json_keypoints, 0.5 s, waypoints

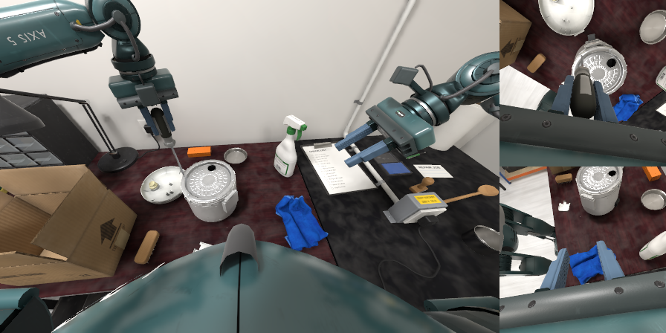R 368 -227 329, -1 71 -71, 100 1 0, 42. L 469 196 338, 0 1 -100, 44 -90 -1, 28. Base. Head -2 47. Camera 108 -4 577, 68 -3 -74, -4 -100 0
{"right": {"points": [368.6, -312.4, 413.6, 336.9, -227.8, 328.7, 398.7, -227.1, 328.8]}, "left": {"points": [469.5, 195.2, 458.2, 479.9, 174.8, 338.0, 458.8, 217.4, 338.4]}, "base": [0.0, 0.0, 0.000], "head": [-0.044, 0.827]}

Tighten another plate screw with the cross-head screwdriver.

{"right": {"points": [369.3, -312.4, 413.8, 337.5, -227.8, 329.1, 399.3, -227.2, 328.9]}, "left": {"points": [465.3, 192.8, 453.7, 469.8, 184.5, 333.6, 460.6, 203.2, 333.8]}, "base": [-0.2, 0.0, 0.000]}
